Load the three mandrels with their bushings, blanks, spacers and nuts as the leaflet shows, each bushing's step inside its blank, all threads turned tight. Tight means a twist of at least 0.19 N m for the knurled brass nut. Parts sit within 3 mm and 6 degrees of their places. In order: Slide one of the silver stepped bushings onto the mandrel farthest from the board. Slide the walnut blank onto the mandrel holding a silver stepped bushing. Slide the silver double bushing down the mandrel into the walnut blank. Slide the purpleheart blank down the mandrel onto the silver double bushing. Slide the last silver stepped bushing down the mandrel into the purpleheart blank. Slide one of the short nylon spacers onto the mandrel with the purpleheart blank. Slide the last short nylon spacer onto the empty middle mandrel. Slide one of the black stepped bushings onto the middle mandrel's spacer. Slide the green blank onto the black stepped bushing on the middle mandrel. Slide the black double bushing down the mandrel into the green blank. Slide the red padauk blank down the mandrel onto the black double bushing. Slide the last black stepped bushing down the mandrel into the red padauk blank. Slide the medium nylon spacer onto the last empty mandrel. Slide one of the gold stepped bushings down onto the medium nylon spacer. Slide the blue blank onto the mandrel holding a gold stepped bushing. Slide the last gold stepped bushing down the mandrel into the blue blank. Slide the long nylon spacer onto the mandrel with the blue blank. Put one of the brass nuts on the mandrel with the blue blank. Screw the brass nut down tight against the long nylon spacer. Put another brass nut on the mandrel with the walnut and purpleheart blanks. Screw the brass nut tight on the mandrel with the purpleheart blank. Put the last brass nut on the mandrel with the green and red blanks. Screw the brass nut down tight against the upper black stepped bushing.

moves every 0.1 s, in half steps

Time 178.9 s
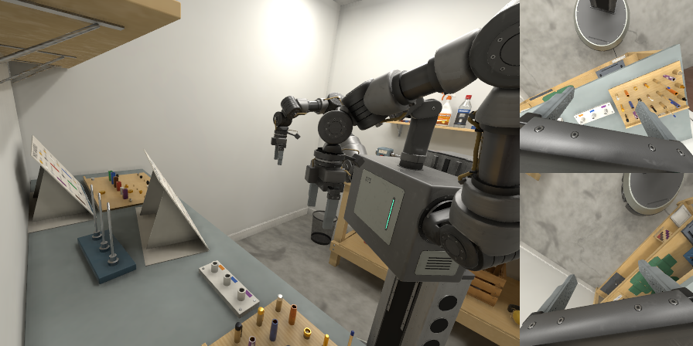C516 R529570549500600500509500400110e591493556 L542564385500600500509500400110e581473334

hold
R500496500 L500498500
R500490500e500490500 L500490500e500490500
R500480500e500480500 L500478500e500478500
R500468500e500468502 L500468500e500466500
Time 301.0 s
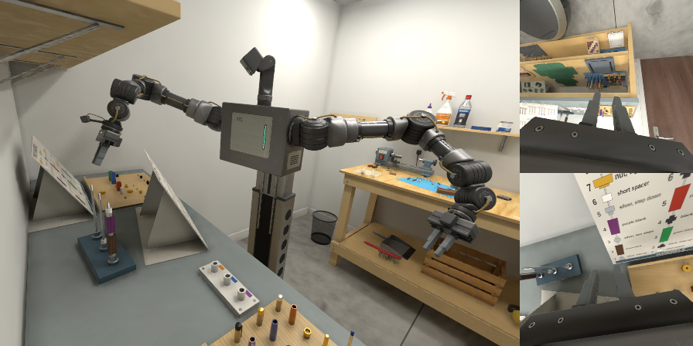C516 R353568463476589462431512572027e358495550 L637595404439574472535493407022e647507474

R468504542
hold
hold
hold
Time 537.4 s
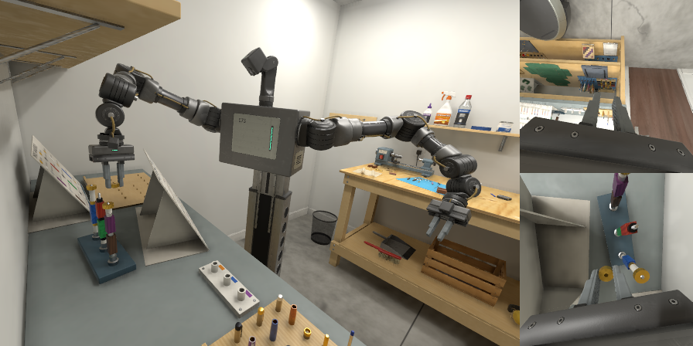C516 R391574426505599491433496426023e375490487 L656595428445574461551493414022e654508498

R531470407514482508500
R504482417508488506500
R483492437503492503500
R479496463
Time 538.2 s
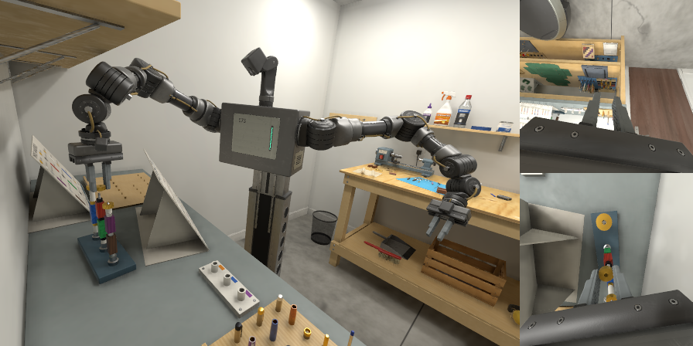C516 R394569406500600500442499418023e396489468 L656595428445574461551493414022e654508498

hold
R494502498
R491504496
hold
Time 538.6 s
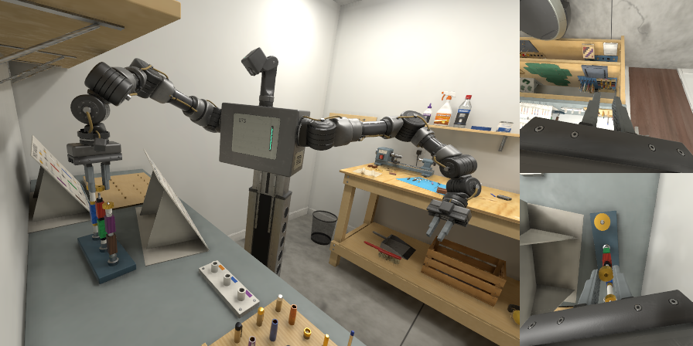C516 R393569405500600500442500418023e396489467 L656595428445574461551493414022e654508498

hold
R500502500
hold
hold
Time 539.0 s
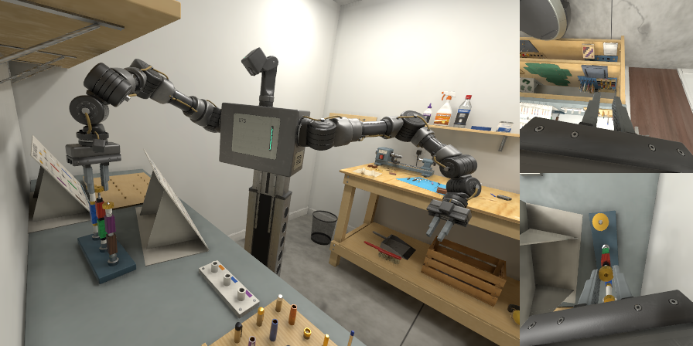C516 R393570405500600500442500418023e396489467 L656595428445574461551493414022e654508498

hold
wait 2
R502502501
R502506501
R500508500
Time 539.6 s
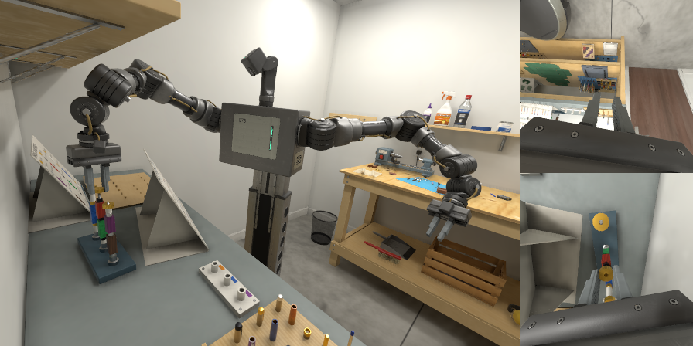C516 R393570405500600500442499418023e396490467 L656595428445574461551493414022e654508498

R500510500
R500512500
R500512500
R499510502
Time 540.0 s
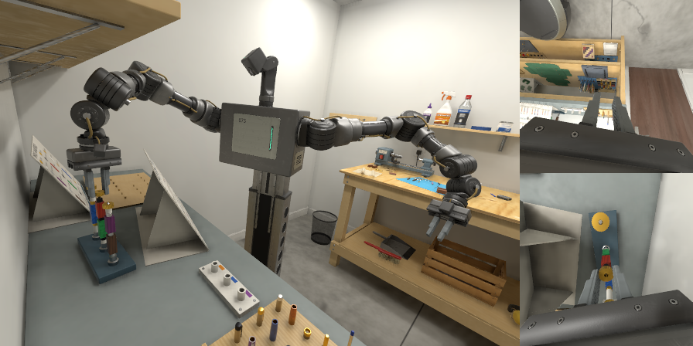C516 R393573405500600500442500418023e396491467 L656595428445574461551493414022e654508498

R499510502
R500510500
R500508500
hold
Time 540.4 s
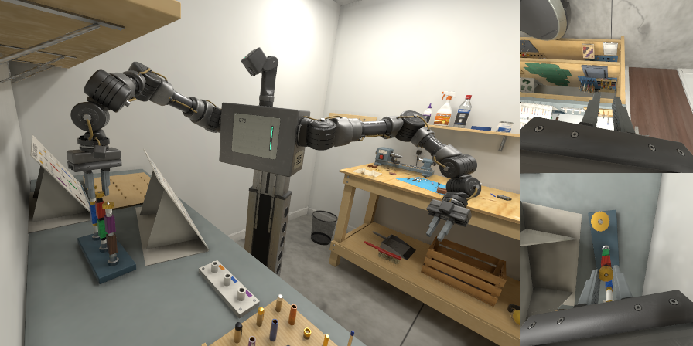C516 R393574405500600500442499418023e395492467 L656595428445574461551493414022e654508498

hold
R500508500501542498500
R500508500501586498500e496510500
R500508500500612500500e501502498
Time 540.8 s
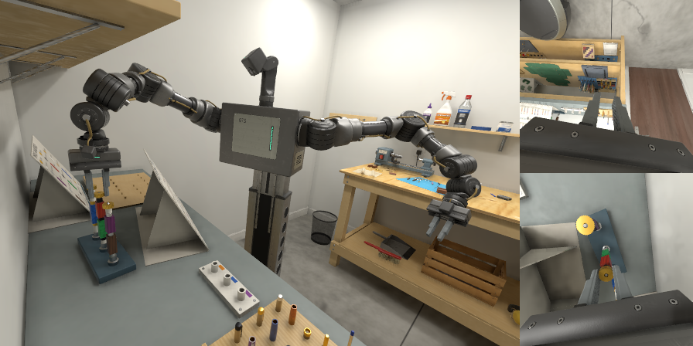C516 R393574405500600500417500444023e395493466 L656595428445574461551493414022e654508498

R500508500500616500500e497502501
R500508500500618500500e497504501
R500508500500618500500e497504501
R500508500500616500500e500502500
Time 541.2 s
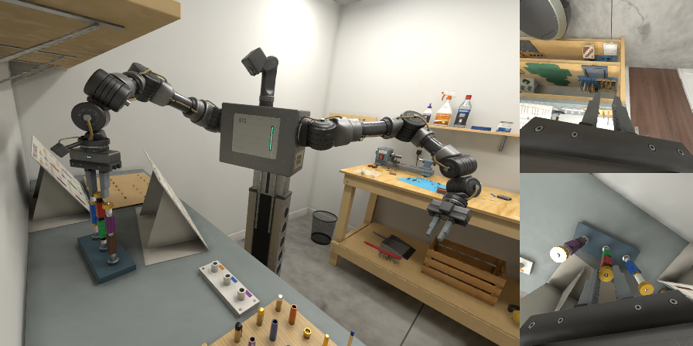C516 R393574405500600500402500519023e395492467 L656595428445574461551493414022e654508498

R500508500501616498500e500502500
R500506500501618498500e497506501
R500506500500618500500e497504501
R500506500500618500500e497502501
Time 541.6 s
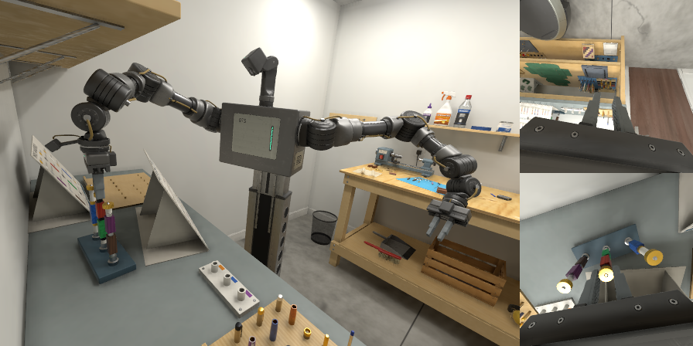C516 R393574405500600500444500583023e395493466 L656595428445574461551493414022e654508498

R500506500500618500500e500502500
R500506500500616500500e500504500
R500506500498618499500e495504502
R500506500498618499500e496504500
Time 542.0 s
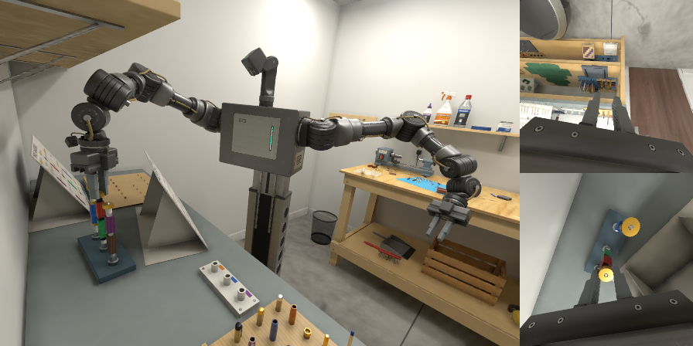C516 R393574405499600500519500598023e395493466 L656595428445574461551493414022e654508498

R500506500498618499500e499502497
R499506502501616498500e501502498
R499506502501616498500e498504499
R499506502501616498500e500500500
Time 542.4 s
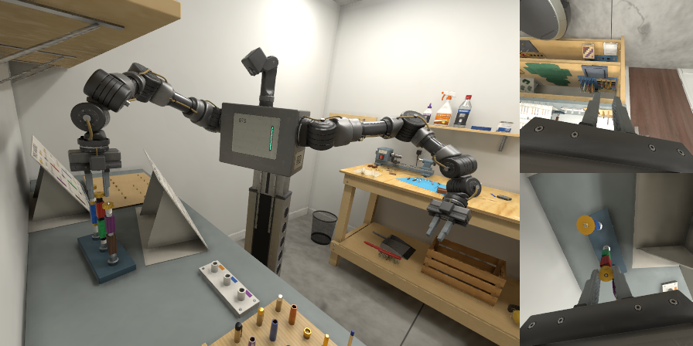C516 R393574405500600500582500557023e395493466 L656595428445574461551493414022e654508498

R499506502500618500500
R499506502500618500500e498506499
R499506502501612498500e497504501
R499506502501574498500
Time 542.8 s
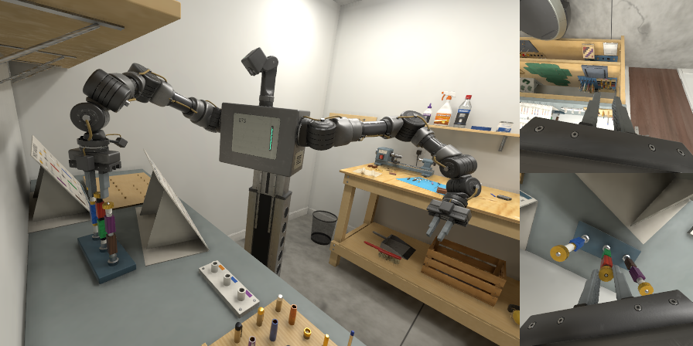C516 R393574405500600500600500493023e396493466 L656595428445574461551493414022e654508498

R499506502500534500500
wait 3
R500500500
hold
hold
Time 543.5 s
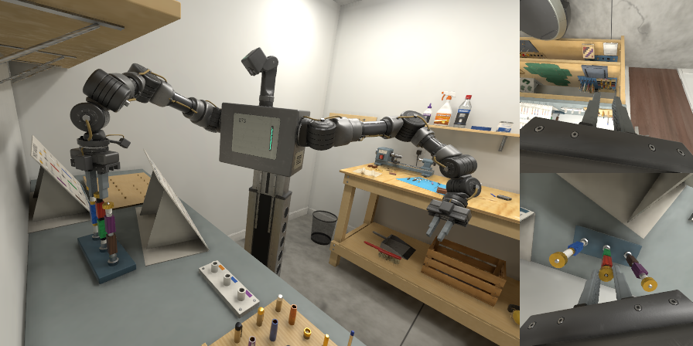C516 R393574405499600500598501478023e396493466 L656595428445574461551493414022e654508498

hold
R499502502500454500510
R499504502500406500508
R499504502500380500500
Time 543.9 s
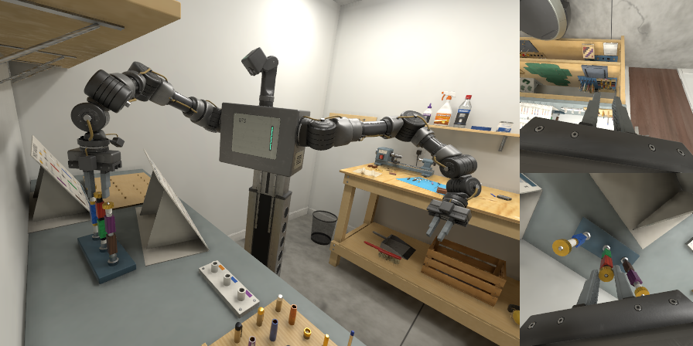C516 R393574405500600500600500506026e396492466 L656595428445574461551493414022e654508498

R499504502500378500500
R500500500500376500500e506488500
R500500500502374501500e505498498
R500498500500374500500
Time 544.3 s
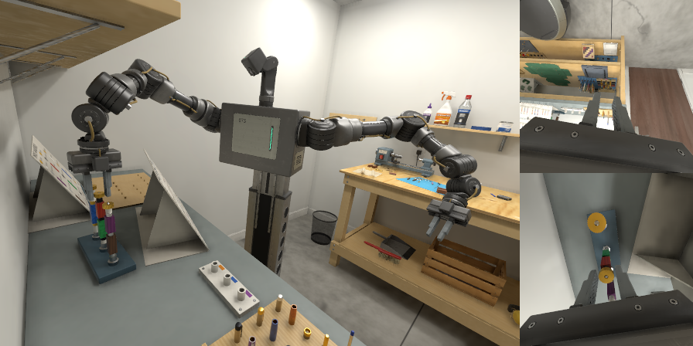C516 R393574405500600500554500584031e397490467 L656595428445574461551493414022e654508498

R498498499500376500500e500498500
R498498499500376500500e497504501
R500500500500378500500e499506497
R500500500500376500500e500500500
